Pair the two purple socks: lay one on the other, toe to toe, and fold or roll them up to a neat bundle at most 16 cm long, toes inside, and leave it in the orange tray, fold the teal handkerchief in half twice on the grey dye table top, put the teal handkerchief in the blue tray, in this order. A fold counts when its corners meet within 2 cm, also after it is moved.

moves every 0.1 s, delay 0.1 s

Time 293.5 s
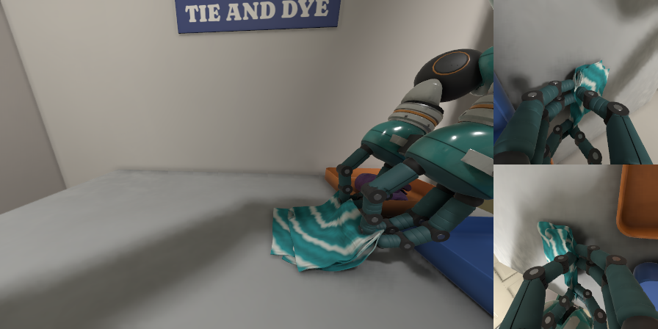C517 R548538318451587496587548489000t500493645i512506646m488505647e623477262 L545536297454587516413452511000t500508645i512490647m488494647e507452271 E506517

R485486503499500493500 L485486503499500493500
R484485504499500492500 L484485504499499492500
R483486504499500492500e483487519 L484485504498499492500
R484487504499500492500 L485486504498500492500
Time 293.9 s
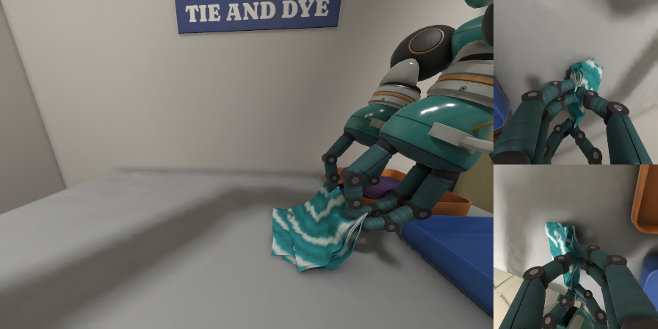C517 R542532320461592495591539488000t500493645i512506646m488505647e617474269 L539531298463592515409461511000t500508645i512490647m488493647e497439277 E506517

R485488504499500493500 L485488503499500493500
R484488504499500494500 L484488504499500494500
R484489504498500493500 L484490504499500494500
R484489505499500493500 L484489505499500493500
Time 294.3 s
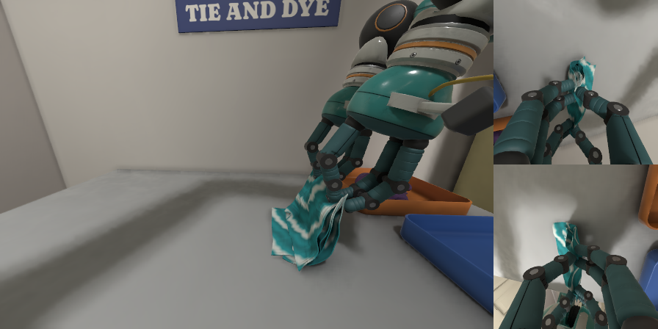C517 R535526321471595494595528488000t500493645i512506646m488505647e609469276 L533525300473596513405472512000t500508645i512490647m488493647e486428281 E506517

R484490505499500494500 L484490505499499494500
R486492504499500495500 L485491504499499495500
R487494504500500495500 L487494504499500496500
R488496504500500496500 L489496504499500496500
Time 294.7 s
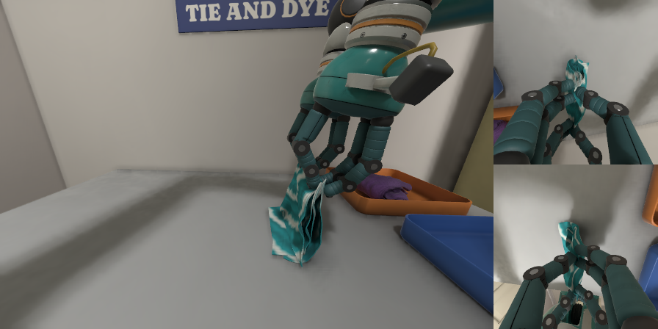C517 R529522323480598492597519487000t500493645i512506646m488505647e600465283 L526520302482598511402481512000t500508645i512490647m488493647e475422284 E506517

R489498504500500497500 L489499504
R490499503500500498500 L490499504500500498500
R491499503500500498500 L490499503500500498500
R490499504499500498500 L490499503500500498500
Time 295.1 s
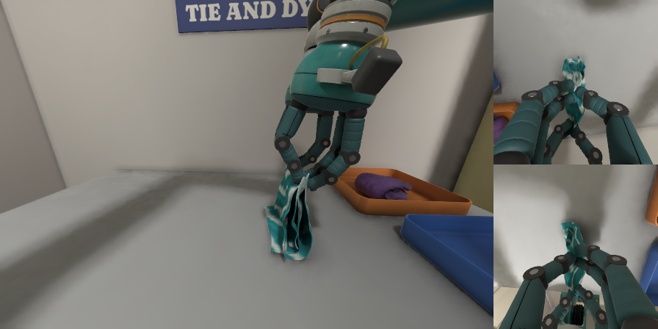C517 R524521325485599492598514487000t500493645i512506646m488505647e594464286 L521519303487599511402486512000t500508645i512490647m488493647e468419285 E506517

R490499504 L490500504500500498500
R491500503500500498500 L491500504500500498500
R494500502 L494500503
R496500502 L496500501499500499500
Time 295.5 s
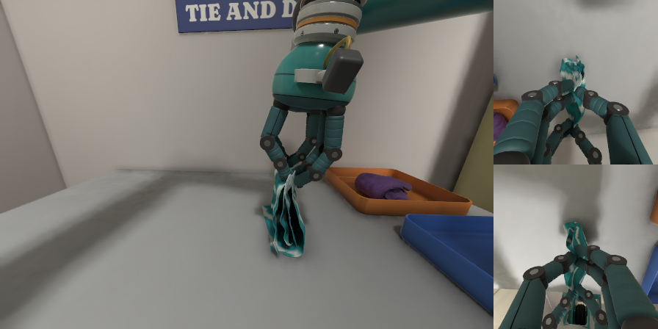C517 R520521327488599491599511487000t500493645i512506646m488505647e588464288 L517519305490599511401489512000t500508645i512490647m488493647e463418286 E506517

R498500501 L498500500
hold
hold
hold
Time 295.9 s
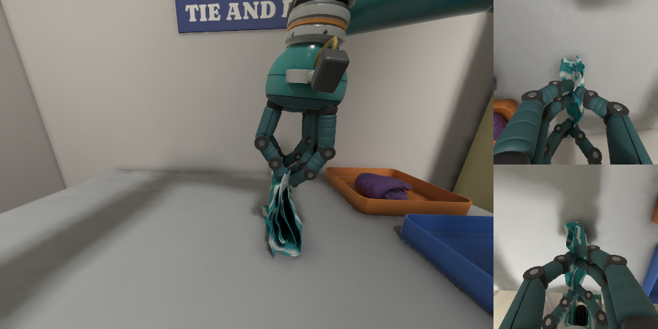C517 R519521327488599492599510487000t500493645i512506646m488505647e587463289 L516519305491599510401490512000t500508645i512489647m488493647e461418286 E506517

hold
hold
R500495500500500499500 L500496500
R500490500 L500490500501500499500
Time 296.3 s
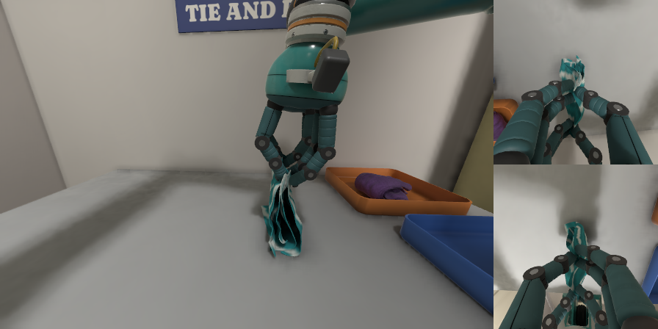C517 R519521327488599492599511487000t500493645i512506646m488505647e587463289 L516519305491599510401490512000t500508645i512489647m488493647e462418286 E506517

R499482499499500498500 L500482499501500497500
R499477499499500496500 L499477499500501496500
R499476499500502496500 L499476501499503497500
R501479500500505497500 L498479503499505497500
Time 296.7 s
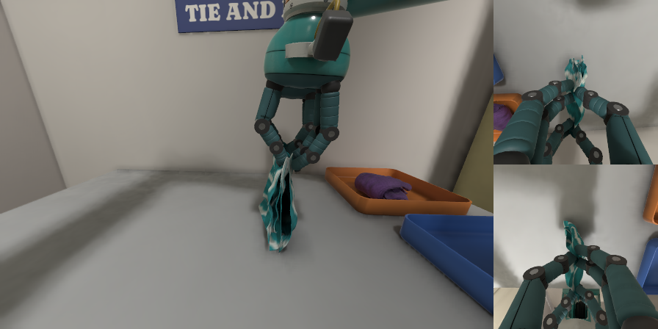C517 R519514327492599491599507487000t500493645i512506646m488505647e585459289 L516512305495599511401493513000t500508645i512489647m488493647e457414285 E506517

R503485502499509498500 L498486507500509498500
R504492504499514498500 L497493510500513499500
R505497505499517499500 L496497513499517499500
R505499505499518500500 L496499515499519499500
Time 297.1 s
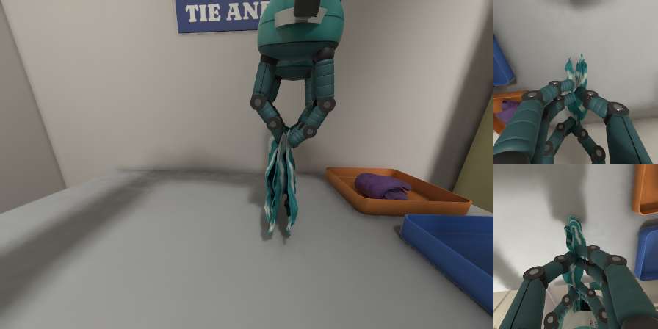C517 R520507328494599491597503474000t500493645i512506646m488505647e584455289 L515506308499599510403496526000t500508645i512489647m488493647e451413285 E506517

R505500505500519500500 L496500515500519500500
R505500505500519499500 L495500515500519500500
R505499505499519500500e503495498 L495500515500519500500
R505499505499519500500 L496500515500519499500
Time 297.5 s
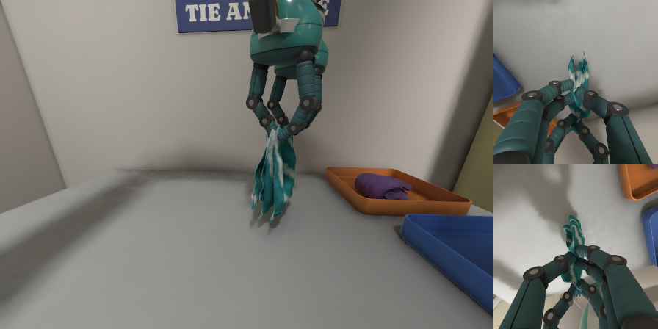C517 R522507330493599493585502448000t500493645i512506646m488505647e585455288 L513505314502600509415497552000t500508645i512489647m488493647e446418289 E506517

R505500505500519500500 L496500515500519499500
R505500505500519500500 L496500515499519500500
R505500504500519500500 L496499515500519500500
R505499505500519499500 L495500515500519499500
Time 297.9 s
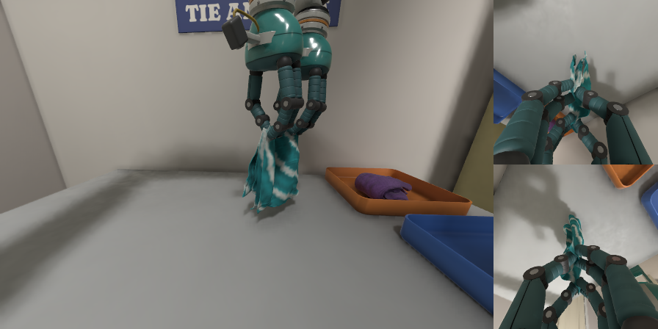C517 R524507332491599494567502426000t500493645i512506646m488505647e587453288 L512505321506600508433498574000t500508645i512489647m488493647e441423292 E506517

R505499505499518499500 L495500515500519499500
R505499505499519500500 L495500515500519500500
R506500505500519500500 L496500515500519500500
R506500505500519500500 L496500515499519500500
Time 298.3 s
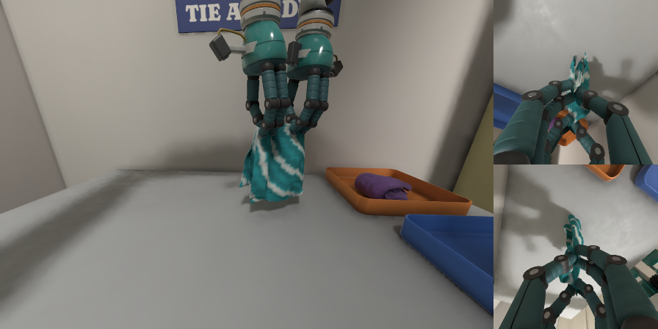C517 R526506334490599496543501410000t500493645i512506646m488505647e588453287 L510505327508600505457499590000t500508645i512489647m488493647e438428295 E506517

R505500504499518500500 L496500515499519500500
R504500504499517500500 L496501514500518500500
R503504503500514500500 L497504510500514499500
R503507501500510500500 L498507506500510499500
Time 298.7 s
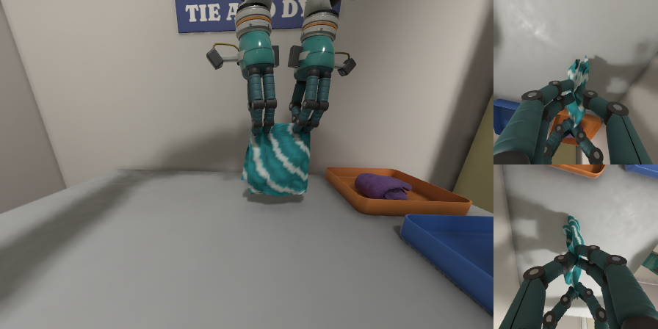C517 R528506336490599498516500401000t500493645i512506646m488505647e589452286 L508505334509600502484500599000t500508645i512489647m488493647e437433298 E506517

R502505500500505500500 L499505503500505500500
R501502500500502500500
R500500500 L500500500
hold
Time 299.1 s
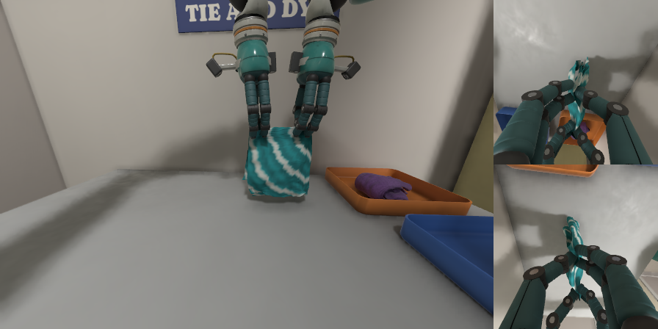C517 R529508337490599499506500400000t500493645i512506646m488505647e590453286 L507507335510599501493500600000t500508645i512489647m488493647e437435299 E506517

hold
hold
hold
R500507497 L500506497501501500500
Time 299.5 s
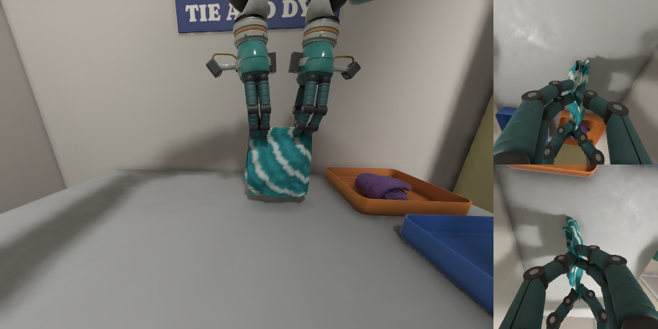C517 R529508337490599499507500400000t500493645i512506646m488505647e590453286 L507507335510600501493500600000t500508645i512489647m488493647e437435299 E506517

R500513494501500500500 L500513494
R501514491502500500500 L501514491501500500500e498498499
R501512488503500500500 L501512488502500500500
R501510485503500500500 L501510485503500500500
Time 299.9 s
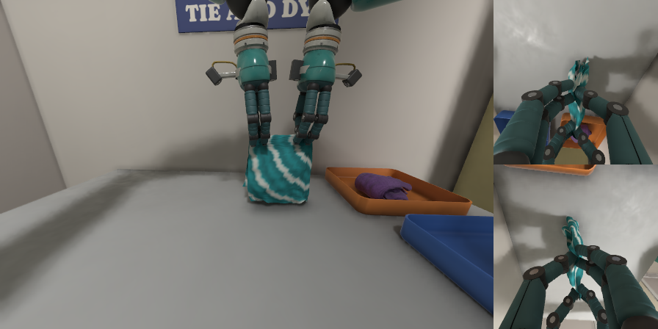C517 R529513334490599501507501400000t500493645i512506646m488505647e592454285 L507511333510599502494499600000t500508645i512489647m488493647e437435299 E506517

R501510485503500500500 L501509484503500500500
R501509484502500500500 L501508484503500501500
R501508484502500500500 L501508484502500501500
R501507484502500500500 L501507483502500500500
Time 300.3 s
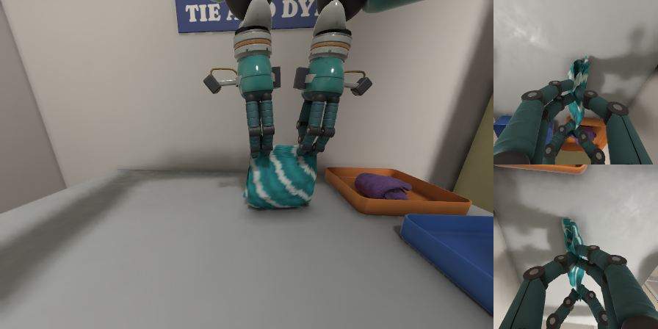C517 R530517328490599505507506400000t500493645i512506646m488505647e598455283 L508515327509599507494494600000t500508645i512489647m488493647e436433298 E506517

R501507484502500501500e509497494 L501506484502500500500
R501506484e509497494 L501506485502500500500
R501505487501500500500 L501506487
R500504494 L500504494501500500500
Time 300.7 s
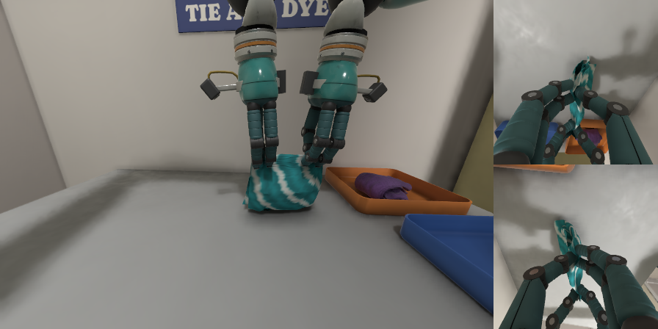C517 R530520321489599508507509401000t500493645i512506646m488505647e602455280 L508518320509599510494491599000t500508645i512489647m488493647e436431297 E506517

R500502502 L500502502
R500501508 L499501507
R499501511 L499501511499500500500
R499500512 L499500513
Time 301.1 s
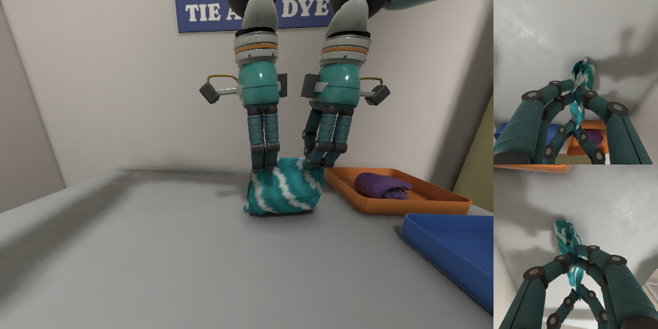C517 R530521321490599508506509401000t500493645i512506646m488505647e602455280 L508519319509599511494490599000t500508645i512490647m488493647e436431297 E506517

R499499512 L499500512
R499499512499500500500 L499500512499500500500
R499499513 L499499512
R500500513 L500499513
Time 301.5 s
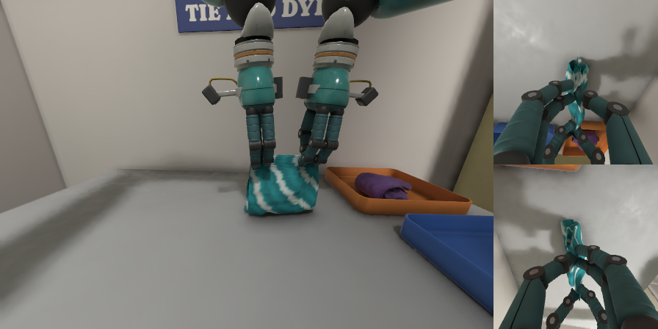C517 R530521326490599508507508401000t500493645i512506646m488505647e599456282 L508519325509599509494491599000t500508645i512490647m488493647e436434298 E506517

R500500512 L500500512
R500500512499500500500 L499500512499500500500
R499499511 L499500511
R499500508 L499500508
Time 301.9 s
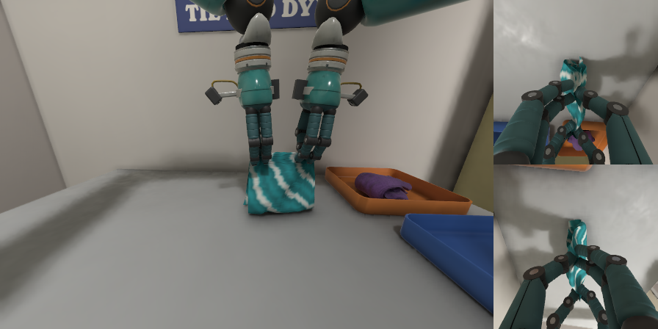C517 R530521331490599506507507400000t500493645i512506646m488505647e596457284 L508519330509599508494492600000t500508645i512490647m488493647e436436299 E506517

R500500505 L500500505
R500500503
L500500501
hold
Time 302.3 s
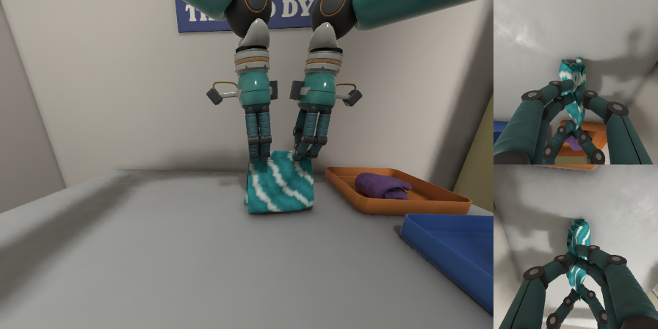C517 R529521334490599506507507400000t500493645i512506646m488505647e595457285 L508519333509599508493493600000t500508645i512490647m488493647e437437299 E506517

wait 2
Lt500485492
Lt500492495i500507496m500508495
Lt500504499i500498499m500496498
Lt500512500i500491500m500488499
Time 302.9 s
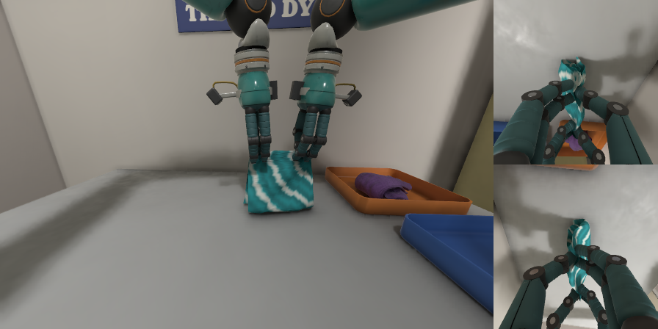C517 R529521334490599506507507400000t500493645i512506646m488505647e595457285 L508519333509599508493493600000t500508645i512490647m488493647e437437299 E506517

Lt500513501i500490500m500486500
hold
Lm500495501
Lt500501500i500499500
